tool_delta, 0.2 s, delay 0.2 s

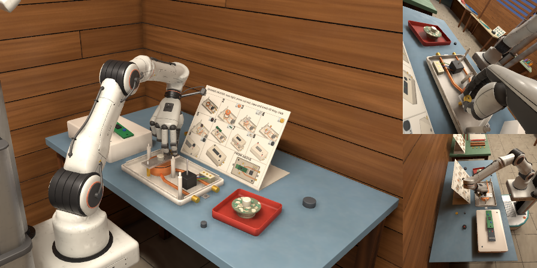R -99 712 1448, 1 100 -1, -24 0 -97, 15, tips 21 48 176, 34 83 178, 9 85 177, -14 61 80, -31 59 72. Base. Camera 787, 1 41 91, 100 -2 0

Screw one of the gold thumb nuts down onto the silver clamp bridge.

R501500500500498577502t499498500i500501500m500501500r500500500l501500500 B500500500
